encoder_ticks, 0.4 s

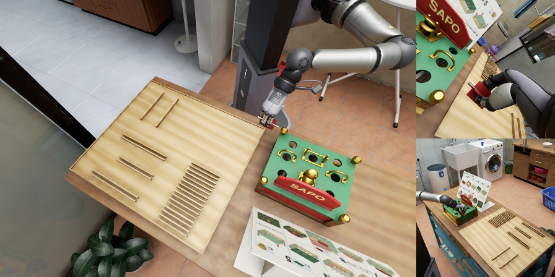R joints 101 83 -104 111 120 -66 -56, -299 -466 165, -6 -3 -100, -82 -57 6, 9, tips 13 27 104, 20 49 105, 5 48 105, -8 36 47. Torso joints 745. Base. Camera -581 -783 748, 11 47 -88, 96 -27 -3
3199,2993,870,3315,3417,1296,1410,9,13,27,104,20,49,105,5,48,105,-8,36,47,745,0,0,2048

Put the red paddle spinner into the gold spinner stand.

3179,2818,885,3289,3343,1378,1530,0,14,37,101,19,44,103,5,44,103,-8,36,47,745,0,0,2048
